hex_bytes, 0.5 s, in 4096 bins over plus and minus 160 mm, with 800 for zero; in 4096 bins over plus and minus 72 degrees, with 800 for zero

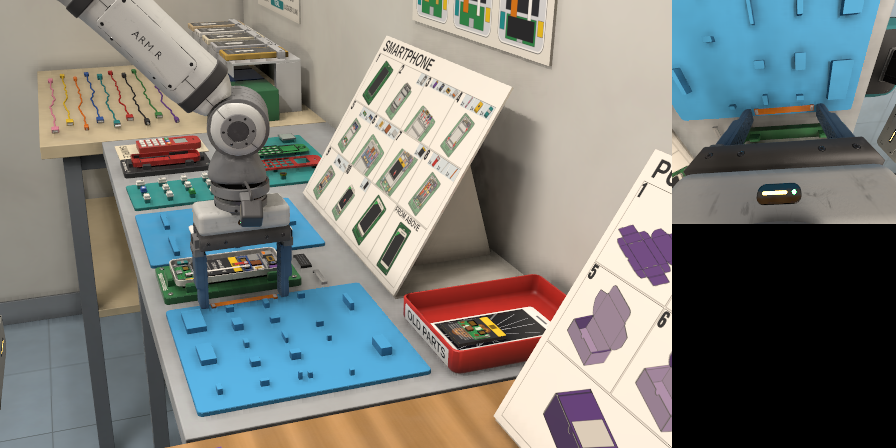R -119 473 972, -2 100 5, -94 0 -33, 92. Base. Camera 492, 0 37 93, 100 0 0

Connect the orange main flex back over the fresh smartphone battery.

8018038098077FA7FC428800800800
